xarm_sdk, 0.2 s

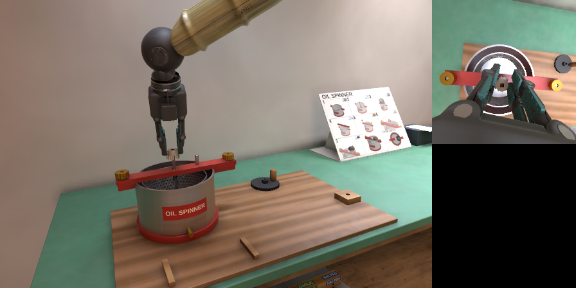R 917 -128 225, 31 -14 -94, -42 -91 0, 26. Camera 300 163 410, 79 -54 -28, -58 -82 -5
arm.set_servo_cartesian([916.7, -127.6, 224.7, -180.0, -20.3, -24.8])
arm.set_gripper_position(199)

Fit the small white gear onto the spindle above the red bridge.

arm.set_servo_cartesian([916.9, -127.9, 221.4, -180.0, -20.3, -24.8])
arm.set_gripper_position(106)
